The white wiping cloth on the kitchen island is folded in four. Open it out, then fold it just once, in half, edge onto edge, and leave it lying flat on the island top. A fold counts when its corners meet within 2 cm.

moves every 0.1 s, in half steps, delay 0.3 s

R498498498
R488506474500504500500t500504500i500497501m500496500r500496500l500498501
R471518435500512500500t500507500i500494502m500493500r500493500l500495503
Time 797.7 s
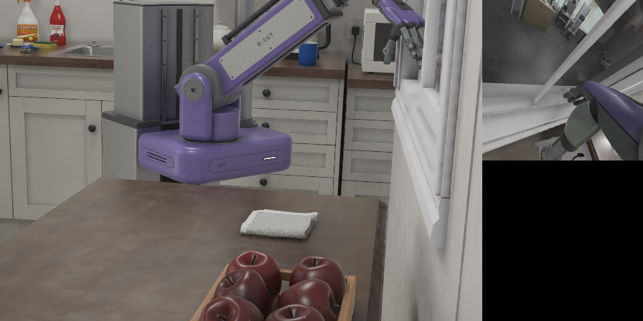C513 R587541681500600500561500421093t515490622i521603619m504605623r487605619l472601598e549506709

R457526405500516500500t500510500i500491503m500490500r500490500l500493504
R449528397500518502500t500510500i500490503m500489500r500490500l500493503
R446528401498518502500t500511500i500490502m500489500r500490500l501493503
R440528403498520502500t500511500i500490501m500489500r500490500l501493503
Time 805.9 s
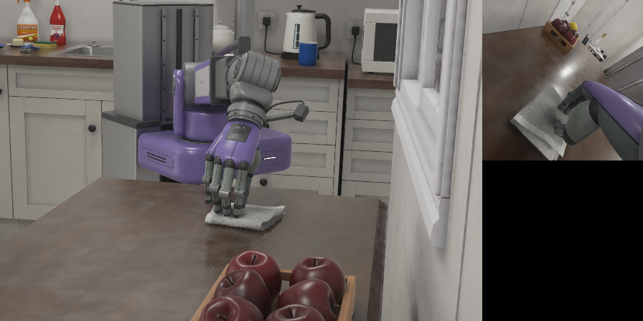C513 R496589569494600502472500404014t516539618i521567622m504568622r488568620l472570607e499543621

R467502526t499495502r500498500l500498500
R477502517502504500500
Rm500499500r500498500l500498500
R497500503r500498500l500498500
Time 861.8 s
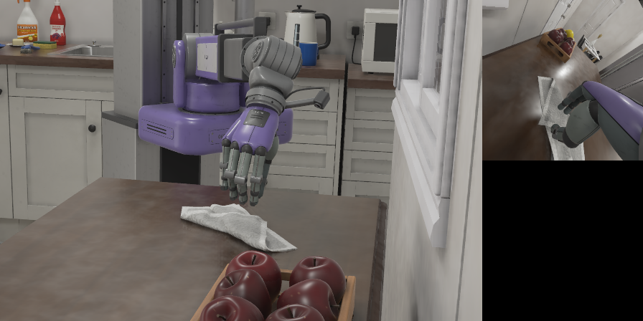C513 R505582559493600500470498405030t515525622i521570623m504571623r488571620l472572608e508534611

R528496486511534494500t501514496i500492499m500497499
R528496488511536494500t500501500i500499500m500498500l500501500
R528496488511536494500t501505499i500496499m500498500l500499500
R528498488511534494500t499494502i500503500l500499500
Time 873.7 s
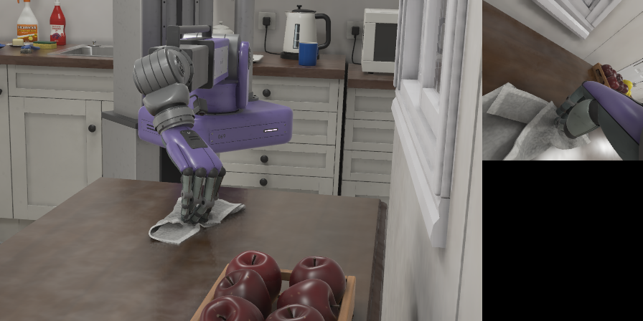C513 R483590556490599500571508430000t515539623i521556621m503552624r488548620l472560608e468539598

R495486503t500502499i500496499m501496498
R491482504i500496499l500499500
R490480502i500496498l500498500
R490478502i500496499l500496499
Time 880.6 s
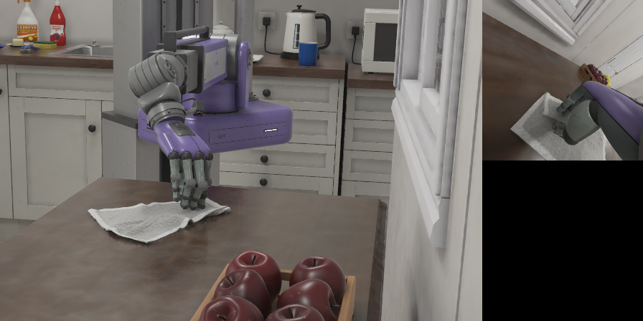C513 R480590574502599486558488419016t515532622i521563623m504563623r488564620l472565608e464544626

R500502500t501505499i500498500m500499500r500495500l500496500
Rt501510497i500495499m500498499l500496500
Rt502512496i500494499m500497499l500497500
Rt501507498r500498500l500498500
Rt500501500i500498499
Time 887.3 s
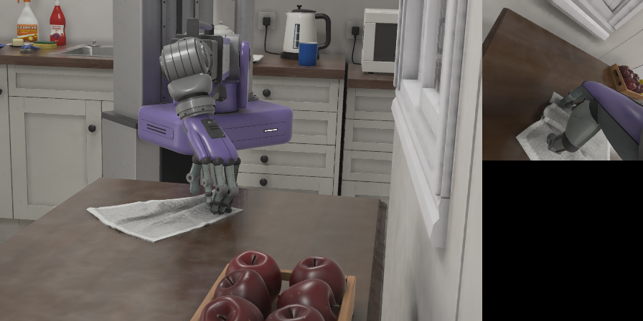C513 R487589578481598510569521431061t515509622i521585623m504586623r487587619l473588605e476536615

R524500468500512500500i500503499
R529500463500514500500i500503499
R533500462500516500500
R532500460498516500500
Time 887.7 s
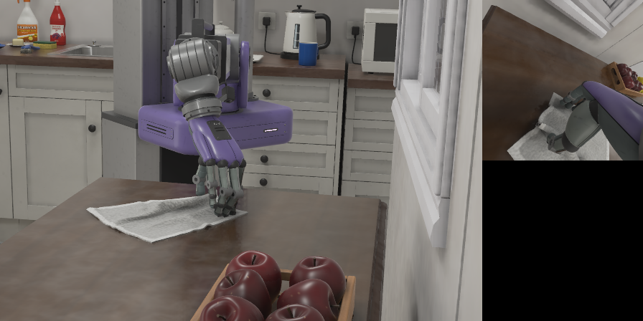C513 R491589574481598511565521427061t515509622i521585623m504586623r487587619l473588605e480536611

R530500461498516500500
R530500461500514500500
R531500463500514500500
R529500465500514500500
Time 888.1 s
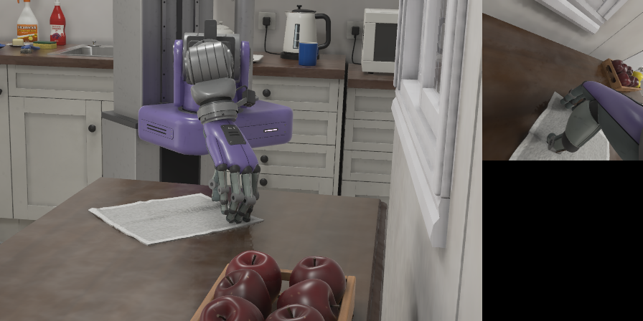C513 R498589565482598513555521419062t515509622i521586623m504586623r487587619l473588605e486536604

R524500470500512500500
R517500476500510500500i501502500
R511496485m499501500
R505488495
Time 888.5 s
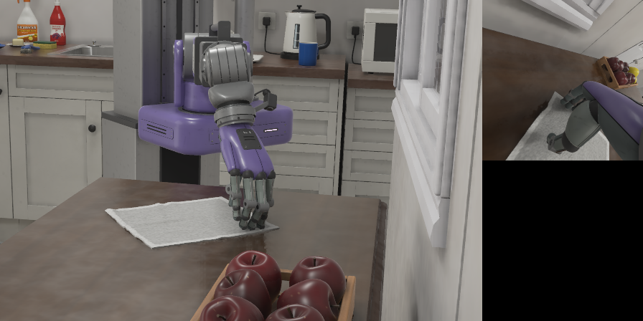C513 R503589558484598515548521415061t515509622i521586623m504586623r487587619l473588605e493536598

R495474495496500499500m500501500
R481460488491498496500i500499500
R468464476488494492500
R456482467486492491500i499499500
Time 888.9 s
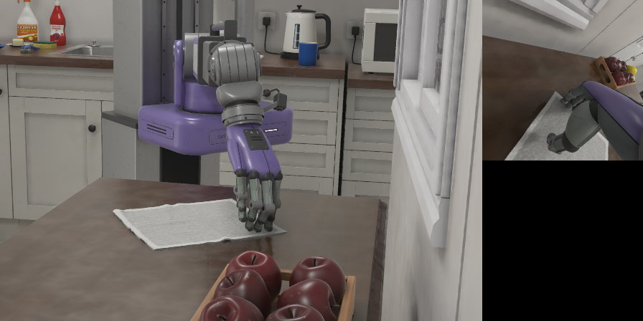C513 R504586555485598513547519414063t515509622i522588623m504586623r487587619l473588605e494534596

R448496458484494491500
R447502456481494490500
R457504464486494493500
R476502483
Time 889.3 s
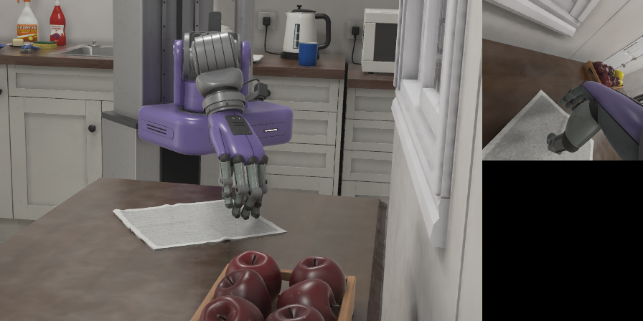C513 R497583549489599505551509414062t515509622i521587623m504586623r487587619l473588605e484532594

R493500497498500498500
hold
hold
R502500500500502500500t500501500i500495500m500498500r500498500l500499500
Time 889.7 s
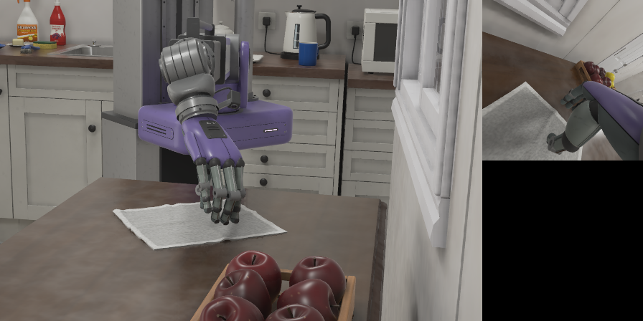C513 R491583544493600498553502415062t515509622i521586623m504586623r487587619l473588605e477534591

R503502497500506500500t500505500i500491500m500495500r500495500l500495501
R505504495500508500500t500508500i500489500m500492500r500492500l500492502
R503506493500510500500t500510500m500490500r500490500l500494502
R503508493500510502500t500508500i500495500m500489500r500489500l500495501
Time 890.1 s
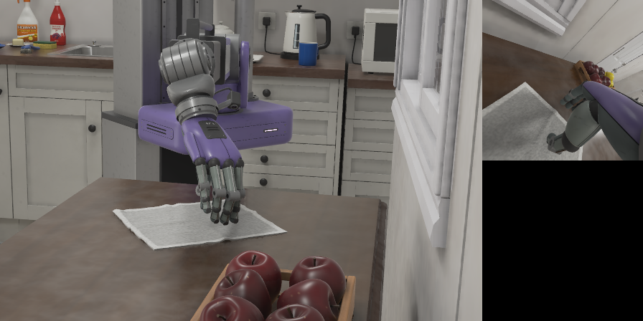C513 R492584543493600498551502414055t515512622i521580623m504583623r487583619l473584605e478535591

R505510495500508500500t500506500i500497500m500495500r500495500l500494501
R503510497498506500500t500505500i500497500m500495500r500496500l500497501
R502510498498506500500t500501500i500499500m500499500l500497501
R502512500t500503499i500495500m500496500r500498500l500496500
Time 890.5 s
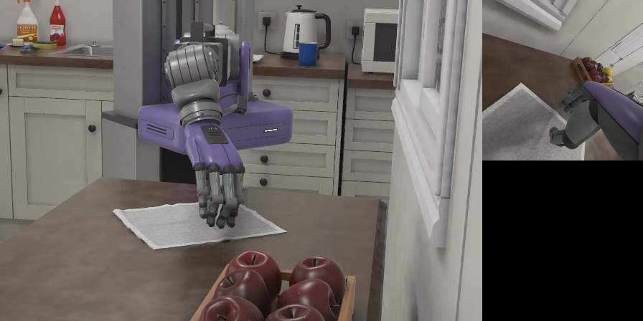C513 R493586542493600499545502411036t515522622i521573623m504573623r487573619l472576607e480537590

R500512500t500501500i500501500m500499500l500499500
R498512500t500502500i500499500l500498500
R498510502t501510498i500497500m500498500
R500508502t500501500i500501500m500501500
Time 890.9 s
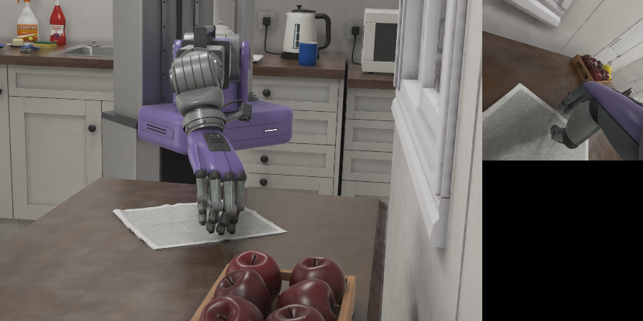C513 R493589541493600498543502410031t515524622i521571623m504569623r487571619l472574608e481539591

R500506502i501500500m500501500
Ri500501500
hold
hold
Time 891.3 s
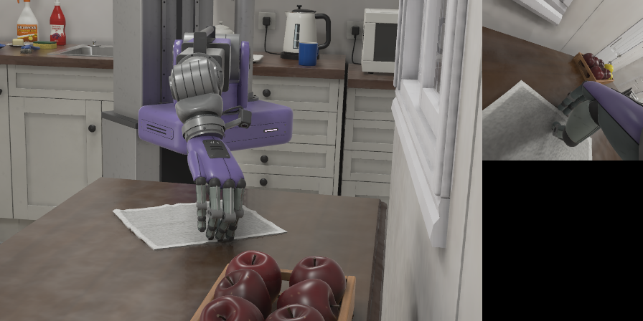C513 R493591541493600498544502410028t515527622i521570623m504570623r487571619l472572608e481541591

R498500502t500503500i500499500m500497500r500496500l500495500
R498502502t500504500i500497500m500495500r500495500l500494500
Rt500504500m500495500r500495500l500494500
R500502500t500504500i500497500m500495500r500495500l500495500
Rt500504500i500497500m500495500r500495500l500495500
Rt500504500i500497500m500495500r500495500l500495500
